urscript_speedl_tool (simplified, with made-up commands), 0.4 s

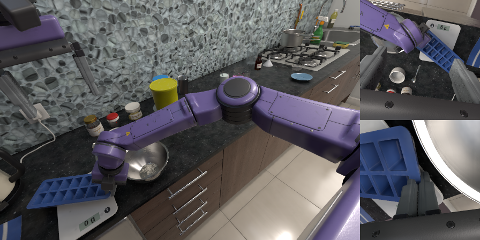R -285 493 293, -35 93 -3, 93 36 8, 6. L -228 129 264, 0 100 0, -82 0 -57, 94. Camera 542, -7 61 79, 99 11 0

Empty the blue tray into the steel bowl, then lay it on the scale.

right: speedl(in_tool([0.000, 0.001, 0.004, 0.00, 0.00, 0.00]), a=5)
right: rq_move(241)
left: speedl(in_tool([0.000, 0.000, 0.000, 0.00, 0.00, 0.00]), a=5)
left: rq_move(0)
